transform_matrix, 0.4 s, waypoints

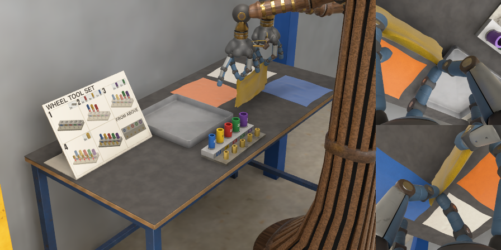R 477 -211 193, 0 0 -100, 98 -19 0, 0, tips 0 -11 174, 115 0 177, 0 7 173, -115 0 177. L 477 -5 193, 0 0 -100, -98 19 0, 0, tips 0 12 177, 116 0 177, 0 -5 177, -116 0 177. Base. Camera -778 1902 1166, 56 -69 -47, -78 -63 0
right matrix: 0.188 0.982 -0.003 0.477 0.982 -0.188 -0.004 -0.211 -0.004 -0.002 -1.000 0.193; gripper: 0.000; thumb: 0.000 -0.011 0.174; index: 0.115 0.000 0.177; middle: 0.000 0.007 0.173; ring: -0.115 0.000 0.177
left matrix: -0.190 -0.982 0.000 0.477 -0.982 0.190 0.003 -0.005 -0.003 0.001 -1.000 0.193; gripper: 0.000; thumb: 0.000 0.012 0.177; index: 0.116 0.000 0.177; middle: 0.000 -0.005 0.177; ring: -0.116 0.000 0.177
base: 0.000 0.000 0.000

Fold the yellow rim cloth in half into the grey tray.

right matrix: 0.188 0.982 -0.003 0.478 0.982 -0.188 -0.004 -0.200 -0.004 -0.002 -1.000 0.195; thumb: 0.000 0.005 0.163; middle: 0.000 -0.017 0.154
left matrix: -0.190 -0.982 0.000 0.478 -0.982 0.190 0.003 0.007 -0.003 0.001 -1.000 0.195; thumb: 0.000 -0.011 0.161; index: 0.116 0.000 0.176; middle: 0.000 0.028 0.150; ring: -0.115 0.000 0.178
